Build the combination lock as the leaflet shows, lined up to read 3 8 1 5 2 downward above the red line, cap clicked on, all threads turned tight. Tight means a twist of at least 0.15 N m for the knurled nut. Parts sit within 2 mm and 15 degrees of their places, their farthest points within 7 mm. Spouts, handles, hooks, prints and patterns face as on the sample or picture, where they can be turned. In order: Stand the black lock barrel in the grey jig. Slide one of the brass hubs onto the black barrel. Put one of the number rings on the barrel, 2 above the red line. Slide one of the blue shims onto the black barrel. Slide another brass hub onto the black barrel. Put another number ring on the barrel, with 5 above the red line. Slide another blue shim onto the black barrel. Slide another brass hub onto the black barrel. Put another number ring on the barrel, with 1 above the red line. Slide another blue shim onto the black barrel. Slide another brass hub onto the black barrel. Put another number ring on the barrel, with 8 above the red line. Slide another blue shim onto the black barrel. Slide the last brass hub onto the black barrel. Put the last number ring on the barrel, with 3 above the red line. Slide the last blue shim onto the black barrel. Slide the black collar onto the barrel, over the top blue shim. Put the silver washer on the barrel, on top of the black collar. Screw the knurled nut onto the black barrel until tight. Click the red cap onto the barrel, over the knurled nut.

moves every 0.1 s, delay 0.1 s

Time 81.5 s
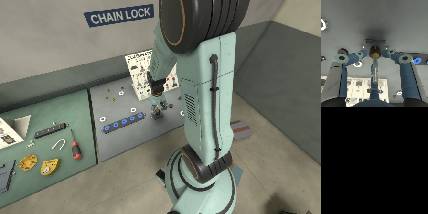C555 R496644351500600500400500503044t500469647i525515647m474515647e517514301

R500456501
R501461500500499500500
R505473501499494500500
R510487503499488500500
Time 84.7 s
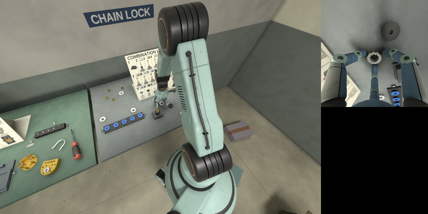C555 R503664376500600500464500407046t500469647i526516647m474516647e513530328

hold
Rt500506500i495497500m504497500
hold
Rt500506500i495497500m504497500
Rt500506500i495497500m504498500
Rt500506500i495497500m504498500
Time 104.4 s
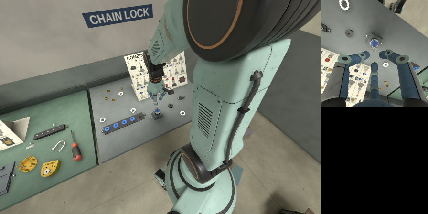C555 R495625351500600500408499460026t500478646i518510646m482510647e522509289

B515524464
B518529458
B520531454
B522533452
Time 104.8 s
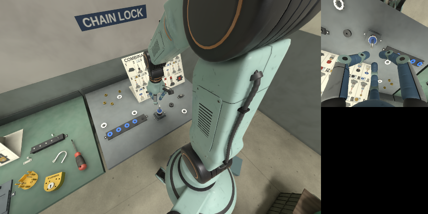C555 R495624351500600500408500460026t500478646i518510646m482510647e522509289

B522533451
B521532453
B518528458
B515524464
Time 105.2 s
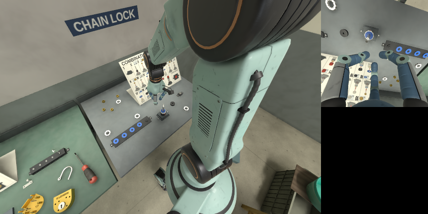C555 R495624351500600500408500460026t500478646i518510646m482510647e525509290

B512519471
B509513480
B504507490
hold
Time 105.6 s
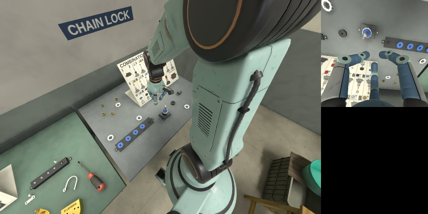C555 R495625351500600500408500460026t500478646i518510646m482510647e523509289

hold
hold
hold
R498501500t500499501i502501501m498501500
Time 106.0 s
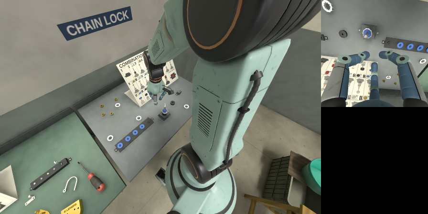C555 R495624351500600500408500460026t500478646i518510646m482510647e523509289

R491504500500501500500t500498501
R480508500500502500500t500498500i502501500m498501500
R464515501500504499500
R452521501500506500500
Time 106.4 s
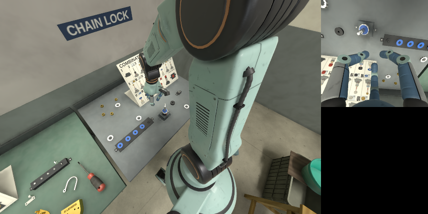C555 R486628351501600500407501463031t500476647i520511647m480511647e518511294

R444524501500507500500
R443524501501507501500
R442524501501507501500
R441525501500507501500
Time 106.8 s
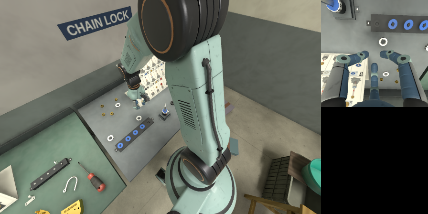C555 R461638352501600500404501473031t500476646i520511646m480512647e504519304

R442525501500507501500
R441525501500507501500
R442524501500507501500
R444524501501507501500
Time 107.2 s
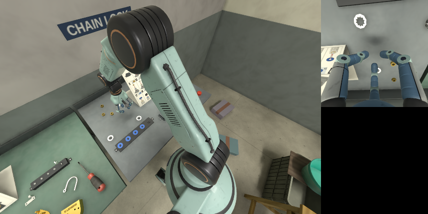C555 R436649352501600500401501484031t500476646i520511646m480512647e487532311

R450522501501506501500
R458518501500505502500
R470513501500504501500
R481508501500503501500
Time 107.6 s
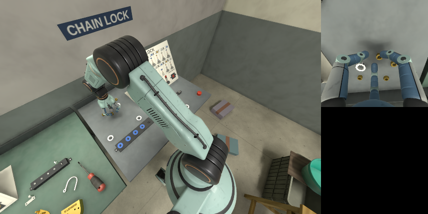C555 R417657353501600500400501492031t500476646i521511646m480512647e475545314

R491504501
hold
hold
hold
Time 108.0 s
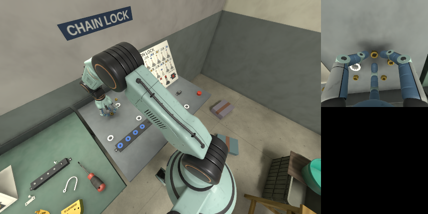C555 R415658353500600500400500493031t500476646i521511646m480512647e473547314

hold
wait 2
R499506501
R498512501501499500500
R498514501
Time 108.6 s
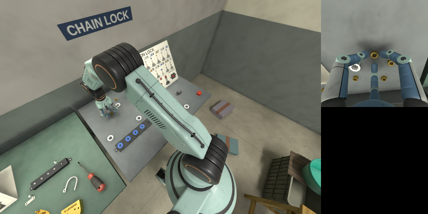C555 R415660353500600500400500493031t500476646i521511646m480512647e473547315

R499511500
R501506500
hold
hold
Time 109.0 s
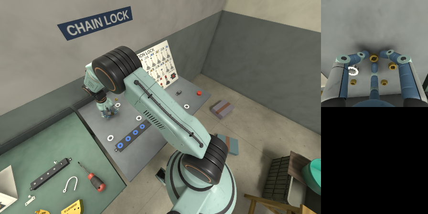C555 R414663353500600501400500492031t500476646i520511646m480512647e472549315

hold
Rt500504500i496498500m505497500
hold
Rt500504500i496498500
Rt500504500i496498500m505497500
Rt500504500i496498500m505497500
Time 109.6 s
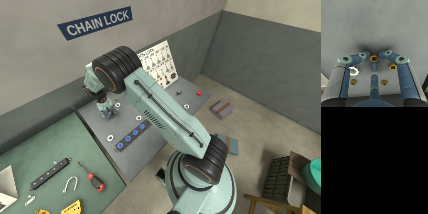C555 R414663353500600501400500492023t500480646i517510646m484509647e472549315

Rt500504500i496498500m505497500
Rt500501500i499500500m501499499
R500501500t500504498i494497497m507496496
Rt500509495i488493493m512493492
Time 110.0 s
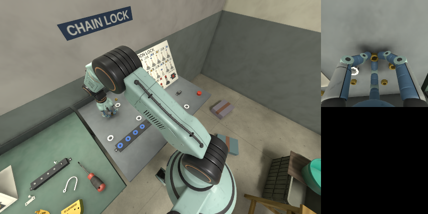C555 R414663353500600501400500492018t500482647i515509647m486508647e472549315

Rt500512494i485491491m516491491
hold
hold
R500491500m514492492
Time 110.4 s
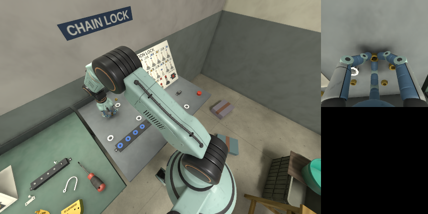C555 R414664353500600501400500492015t500483646i514508646m488507646e472550315

R502481500499501500500
R513474500499508500500
R526471500500516500500
R541471499500524500500
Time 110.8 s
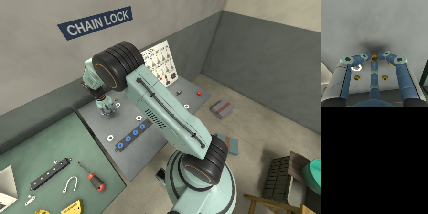C555 R419655353500600500400500501015t500484646i514508646m488507646e478541313

R550473499500530500500
R553475499500532500500
R555475499500533499500
R556476499500533499500
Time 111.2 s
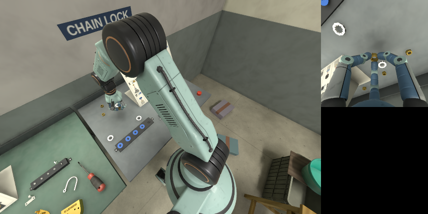C555 R440643353499600500410499544015t500483646i514508646m488507646e494526308

R556477499500532499500
R557478499499534499500
R556479499499534499500
R557480499500533499500
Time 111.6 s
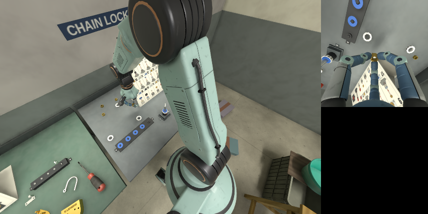C555 R464634352499600500442500582015t500484646i514508646m488507646e509515301

R559482499500534499500
R557485498500534499500
R555487498500533499500
R550490499500529499500
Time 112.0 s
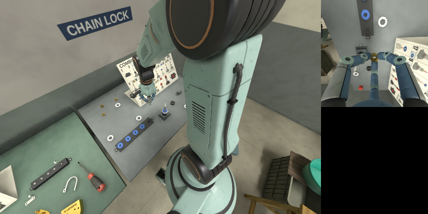C555 R487627351499600500484500599015t500484646i514508646m488507646e519510293

R543493499500525499500
R531496499500518499500
R519497499500511499500i487490492
R508498500
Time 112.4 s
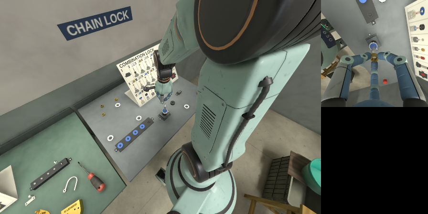C555 R506624350499600500523500597015t500484646i514508646m488507646e525508285

R502500501
R500501501499500499500
hold
hold
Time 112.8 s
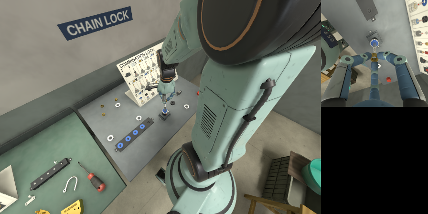C555 R507624350500600500526500597015t500483646i514507646m488507646e525508286

hold
hold
Ri486492492m513491493
hold
hold
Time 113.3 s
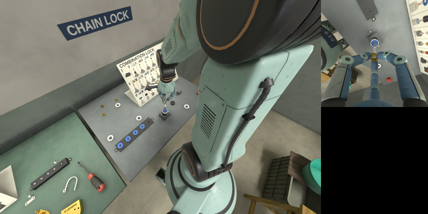C555 R507624350500600500525500597015t500483646i514507646m488507646e525508286

R501505501501501500500
R501512501
R500519501500501500500
R500522500
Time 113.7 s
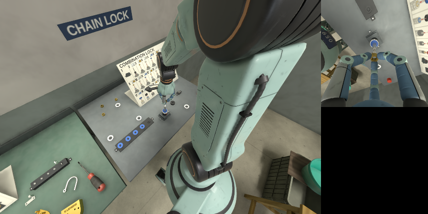C555 R508628351500600500527500596015t500483646i514508646m488507647e524509289

R500523500
R500519500
R500515500
R500510499
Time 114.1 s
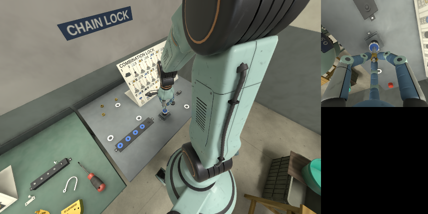C555 R508637351500600500527500596015t500483646i514508646m488507647e522511295

R500505499
R500502500
hold
hold
R500507500
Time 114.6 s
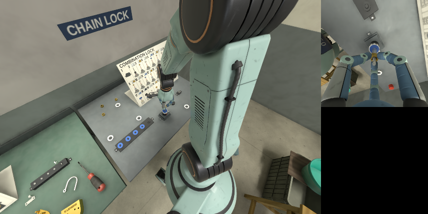C555 R508639351500600500527500596015t500483646i514508646m488507647e522511296

R500514500
R500518500
R500519500
R500516499
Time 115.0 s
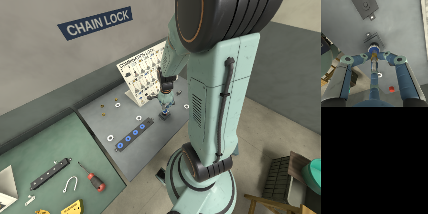C555 R508645351500600500527500596015t500483646i514508646m488507647e520513302

R500511499
R500506500
hold
R500500500
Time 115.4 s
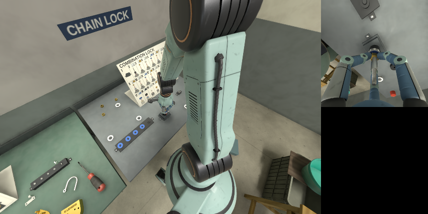C555 R508649351500600500527500596015t500483646i514508646m488507647e519515305

hold
Rt500509496i490493495m511494494
Rt500503499i497498498m504498498
Rt500499500i501501500m499500500
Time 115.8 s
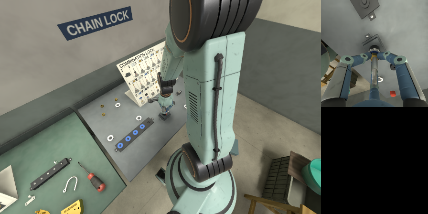C555 R508649351500600500527500596015t500483646i514508646m488507647e519515305

Rt500497500i503502500m497501500
Rt500496500i503502500m497502500
hold
Rt500499500m496502500
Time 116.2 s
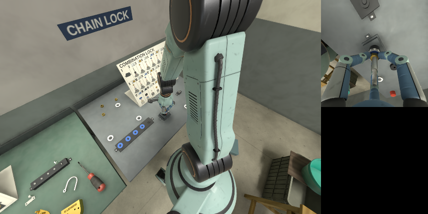C555 R508649351500600500527500596022t500480646i517510646m485508647e519515305

hold
hold
Rt500499500m499501500
Ri501501500
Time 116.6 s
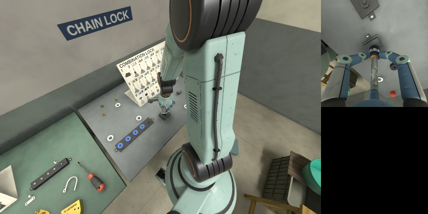C555 R508649351500600500527500596027t500478646i518511646m482511647e519515305

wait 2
R500491500t500494500i506503500m494503500
R500480500t500491500i508505500m492505500
R500467500
R500459500
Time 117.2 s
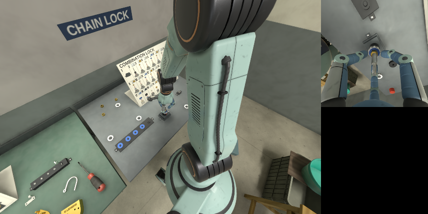C555 R508641351500600500527499596042t500471646i525515646m475514647e521511298

R498459501m498501500
R494464502
R482479503499499500500
R469492504500497500500
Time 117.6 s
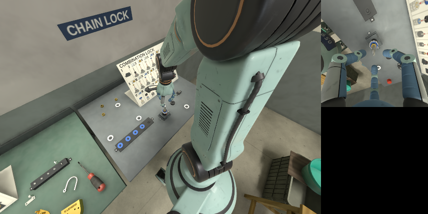C555 R505626351500600501527499596045t500469646i527516646m474515647e524508289

R455504505500497500500
R447512505500497500500
R444517505500496500500
R444520506500495501500
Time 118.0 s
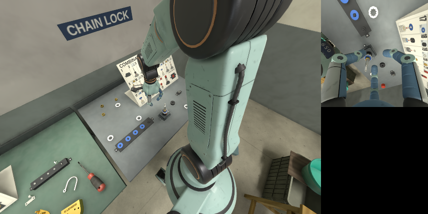C555 R486629353501600500522499598046t500469646i527516646m473515647e519511294

R446521506500495501500
R446523507500495501500
R447523509500494501500
R447524511500493501500
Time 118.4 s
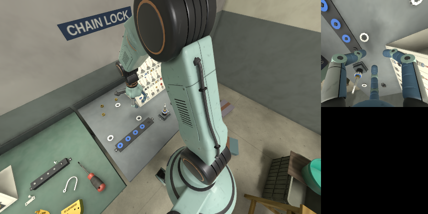C555 R459639357501600500513500599046t500469646i527516646m473515647e502521307

R448525514500492502500
R450526516500491502500
R454525517500491501500
R459523518501491501500
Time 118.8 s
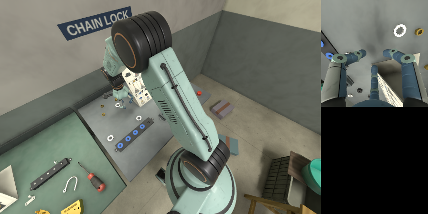C555 R437649363501600499501501600046t500469646i527516646m473515647e487535317

R465521518501491501500
R471518516500492501500
R479514513500494501500
R486509508501496501500
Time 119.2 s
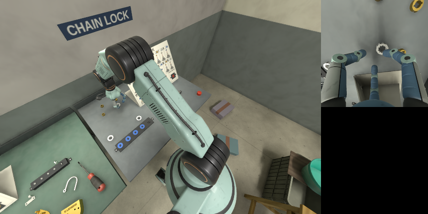C555 R425656369501600499490501599046t500469646i527516646m473515647e480546321

R493504504
hold
hold
R500500500500499500500
hold
